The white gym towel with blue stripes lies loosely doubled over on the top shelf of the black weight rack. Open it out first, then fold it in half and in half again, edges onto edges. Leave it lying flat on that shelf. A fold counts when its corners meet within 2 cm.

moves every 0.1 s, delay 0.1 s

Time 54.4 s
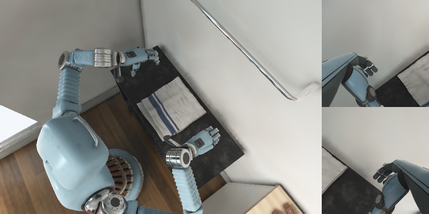C569 R546715294500600500583500556108t516523626i525655627m507655627r489656622l472656603e530702205 L479690376500600500417500444108t516477626i525345627m506345627r489344622l472344603e390688379

hold
R500497500 L499497500
R499490499e497496502 L499490499e496488498
R499482499e494491502 L499482499e493478497
R499476499501500499500e493485501 L498476498501500499500e493474496
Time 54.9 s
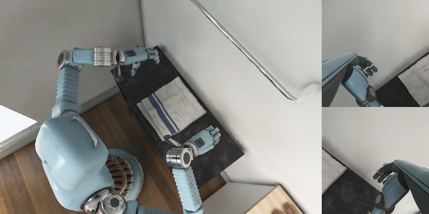C569 R546712294500600500583500556108t516523626i525655627m507655627r489656622l472656603e529701206 L479687376500600500417500444108t516477626i525345627m506345627r489344622l472344603e390685379

R499474499e494482503 L499474499e495473496
R499473500e495481504 L500473500e497473497
R499477500e495482503 L499476500e498477497
R500482500e494484501 L500481500e498481497
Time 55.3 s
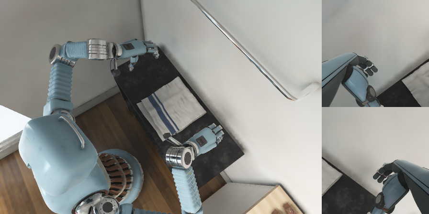C569 R546700294501600501583499556108t516523626i525655627m507655627r489656622l472656603e527693207 L479675376501600501417501444108t516477626i525345627m506345627r489344622l472344603e388673378

R500483500e494484500 L500483500e497482497
R500482500e494483500 L500482500e498481497
R500481500e494483501 L500481499e498480497
R500480500e494483502 L500480500e499479497
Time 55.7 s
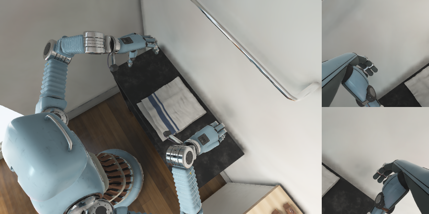C569 R546692294501600501583499556108t516523626i525655627m507655627r489656622l472656603e524686207 L479668376501600501417501444108t516477626i525345627m506345627r489344622l472344603e387665376

R500480499e494484502 L500481500e499480497
R500483500e494486502 L501483500e499482497
R500489500499500500500e493489501 L501488500499500500500e498484497
R501495500e494496502
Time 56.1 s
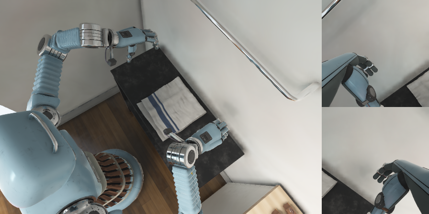C569 R546685294501600501583499556108t516523626i525655627m507655627r489656622l472656603e522679207 L479660376501600501417501444108t516477626i525345627m506345627r489344622l472344603e387656375

R500500500 L500499500500500500500
R500501500
hold
L499498500
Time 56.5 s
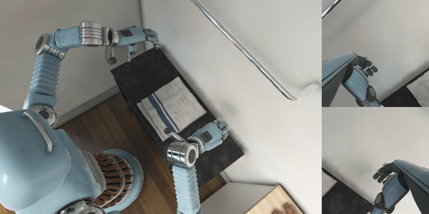C569 R546685294500600500583500556108t516523626i525655627m507655627r489656622l472656603e520678208 L479660376500600500417500444108t516477626i525345627m506345627r489344622l472344603e386654374

Rt500503500i500496500m500497500r500497500l500498502 L499499500t500497500i500504500m500504500r500503500l500502502
R500501499t500508502i500488500m500488500r500488500l500491503 L501504497500499500500t500492502i500512500m500512500r500512500l500509503
R501505497t500510502i500488500m500488500r500488500l500491503 L503510493t500490502i500512500m500512500r500512500l500509503
R501511494t500511500i500488500m500488500r500488500l500488501 L507519485500497500500t500489500i500512500m500512500r500512500l500512501
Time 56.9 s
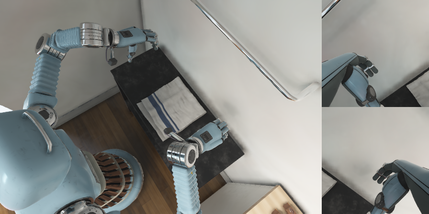C569 R546685294501600500583500556104t516527627i525647627m507648627r489648623l472650607e520678208 L480661375500600500418500443103t516473627i525353627m506353627r489352622l473351607e386654374

R502516492t500513500i500488500m500488500r500488500l500489499 L510529478500495500500t500487500i500512500m500512500r500512500l500511499
R502520491500500501500t500510499i500488500m500488500r500488500l500489499 L512535475500495500500t500490499i500512500m500512500r500512500l500511499
R502521491t500507499i500488500m500488500r500488500l500489499 L512537474500494500500t500493499i500512500m500512500r500512500l500511499
R502521491t500506499i500488500m500488500r500488500l500488500 L512538473500494500500t500494498i500512500m500512500r500512500l500511500
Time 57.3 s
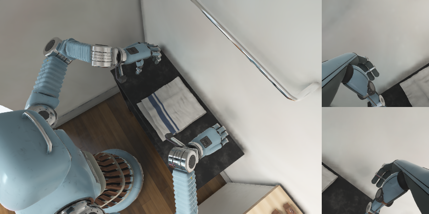C569 R547693290500600500583500556076t516540628i525632627m506633627r489633622l472635606e517682203 L484674366500600500422500437076t516460628i525368627m506367627r489367622l473365606e392660374

R502521491t500508500i500488500m500488500r500488500l500488500 L512538472500495500500t500492500i500511500m500512500r500512500l500511500
R502521490t500511500i500488500m500488500r500488500l500489500 L512538472500495500500t500488500i500505500m500505500r500505500l500505500
R502521490t500511500i500495500m500495500r500495500l500495500 L512537473500494500500t500488500i500504500m500504500r500504500l500503500
R502521490t500512499i500496500m500495500r500495500l500496500 L513537472500494500500t500499500m500501500
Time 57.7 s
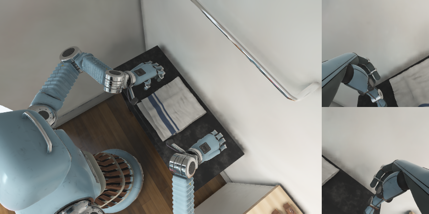C569 R548702286500600500583500556051t516550628i525617627m506618627r489618622l472620606e514687196 L490691354501600500428501431054t516449628i525379627m506379627r489378622l473376606e404670372

R502521490t500512499i500498500r500498500 L512537471501495500500t500496501i500506500m500504500
R501520489501500500500t500502500i500496500 L511536470501496500500t500499500i500501500m500501500
R500519488t500502500i500499500 L511535469501496499500t500491500i500503500m500502500
R499519487t500504500i500497500m500498500 L511534467502496498500t500500499i500498500m500499500
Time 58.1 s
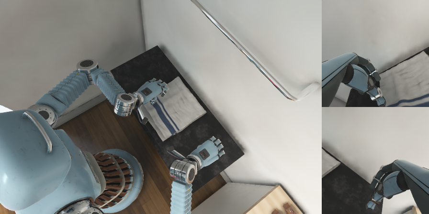C569 R549711282500600500583500556038t516560627i525614627m506615627r489616622l472618606e509690190 L496707341501600501434502425046t516445628i525383627m506382627r489380622l473377606e416682365

R499519487t500502500i500501500m500499500 L510533466502496498500t500500499e525522476
R498517485t500502500i500499500m500499500 L510531463503497497500t500500499e528510479
R496516484500499500500t500501500i500502500m500501500 L510528460504499497500e542480486
R495514483i500501500 L508525458504500497500e556453487
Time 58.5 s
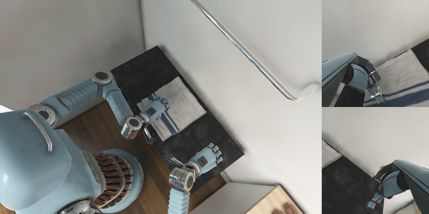C569 R549719276500600500583500556035t516562627i525614627m506614627r489616622l472618606e504693182 L501722326505600506438508422044t516442627i525381627m506381627r489380622l473377606e428691354

R495514482 L506523461504500496500e560448476
R495511485 L504519467504499496500e551461467
R495508488 L503514473504499498500e538476465
R497506491 L502509481502500499500e524486473
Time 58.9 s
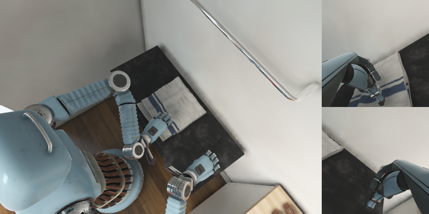C569 R547725269500600501582500557035t516563627i525614627m506615627r489616622l472618606e498693174 L504731310511598514439518423043t516440627i525381627m506381627r489380622l473377606e452673345

R498504494 L501506488501500499500e513493484
R499502498 L500503494e506497492
hold
hold
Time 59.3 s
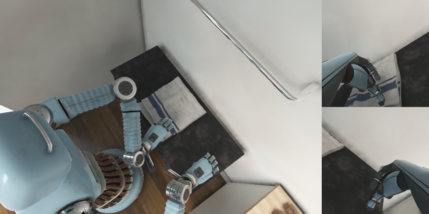C569 R546727266500600501582500557035t516563627i525614627m506615627r489616622l472618606e496693171 L505733306513598516440520423043t516440627i525381627m506381627r489380622l473377606e460669336

hold
L500502500
L501505500
L501509500
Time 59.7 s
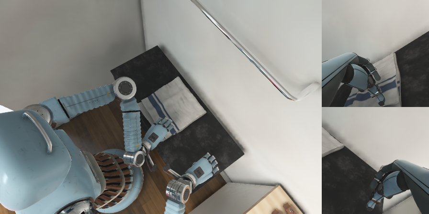C569 R546727266500600500582500557035t516563627i525614627m506615627r489616622l472618606e496693172 L505734306512598516440520423043t516440627i525381627m506381627r489380622l473377606e460669336

L501512500
L502513500
L503513500500501500500
L502512501
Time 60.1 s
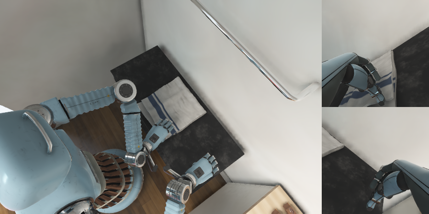C569 R546727266500600500582500557035t516563627i525614627m506615627r489616622l472618606e496693172 L506739306512598516439520423043t516440627i525381627m506381627r489380622l473377606e459672335

L501509501
L501506500
L500504500
hold
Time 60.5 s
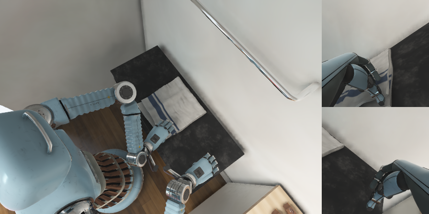C569 R546727266500600500582500557035t516563627i525614627m506615627r489616622l472618606e496693172 L507743306512598516439520423043t516440627i525381627m506381627r489380622l473377606e459675334

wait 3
L500500500
L500501500
L500503500
L500504500
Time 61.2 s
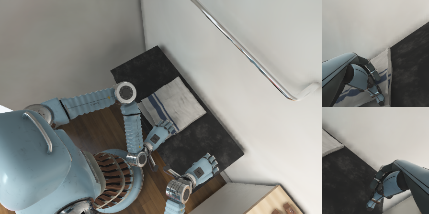C569 R546727266500600500582500557035t516563627i525614627m506615627r489616622l472618606e496693172 L507744306512598516439520423043t516440627i525381627m506381627r489380622l473377606e459675334

L500504500
L500503500
L500503500e502499498
L500504500
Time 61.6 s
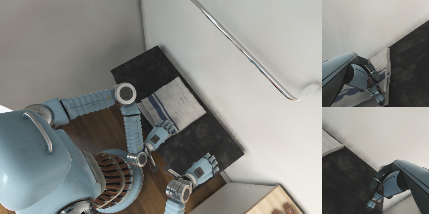C569 R546727266500600500582500557035t516563627i525614627m506615627r489616622l472618606e496693172 L507745306512598516439520423043t516440627i525381627m506381627r489380622l473377606e459676334

L500500500
Lt500502500
hold
hold
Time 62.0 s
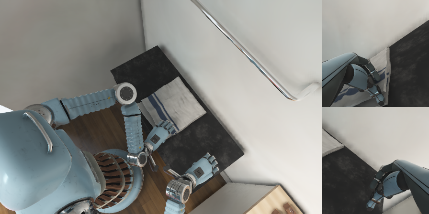C569 R546727266500600500582500557035t516563627i525614627m506615627r489616622l472618606e496693172 L507745306512598516439520423043t516440627i525381627m506381627r489380622l473377606e459676334

Lt500502500
hold
Lt500502500
L499499500500499500500t500502500
L499498500
L501498503t500502500
L504499507
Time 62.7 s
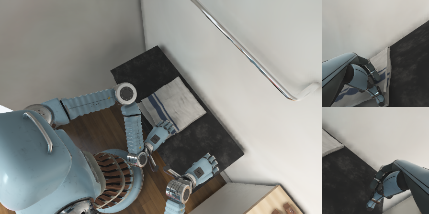C569 R546727266500600500582500557035t516563627i525614627m506615627r489616622l472618606e496693172 L507745306512598516440520423044t516441627i525381627m506381627r489380622l473377606e459676334

L506499509t500501500
L507499509t500499500
L507500509
L506500507
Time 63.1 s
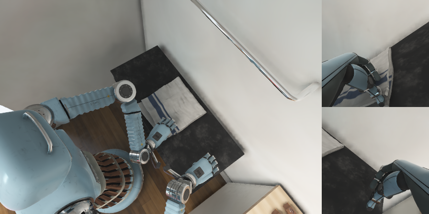C569 R546727266500600500582500557035t516563627i525614627m506615627r489616622l472618606e496693172 L509745309512598516440520423045t516442627i525381627m506381627r489380622l473377606e458674336

L504499505
L502499503
L501500502
hold
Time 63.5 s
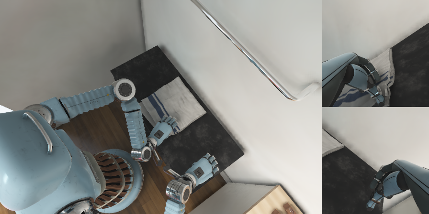C569 R546727266500600500582500557035t516563627i525614627m506615627r489616622l472618606e496693172 L511745312512598516440520423044t516442627i525381627m506381627r489380622l473377606e458674337

hold
Lt500499500i500501500m500501500r500501500l500501500
Lt500495499i500505500m500505500r500505500l500505500
hold
Lt500495499i500505500m500505500r500505500l500505500
Lt500495499i500505500m500505500r500505500l500505500
